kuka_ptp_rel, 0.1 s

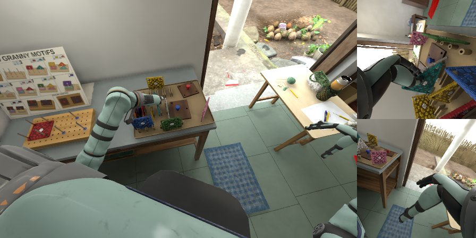R joints 19 22 32 108 110 -138 42, 421 -338 175, -15 40 -90, 94 34 0, 81, tips 13 -10 103, 18 89 104, 3 90 105. L joints 1 24 4 125 64 -80 -37, 438 269 119, 53 20 -82, -47 88 -9, 2, tips 13 -32 105, 18 -46 105, 4 -46 105. Torso joints 284. Base. Head 20 54. Camera 102 25 617, 48 20 -85, 34 -94 -3

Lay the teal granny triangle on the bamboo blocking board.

R: PTP_REL {A1 -0.01, A2 -0.14, A3 0.03, A4 -0.08, A5 -0.16, A6 -0.01, A7 -0.15}
L: PTP_REL {A1 2.74, A2 3.18, A3 0.82, A4 1.33, A5 4.39, A6 -5.20, A7 7.09}
L: GRIP(0.0)
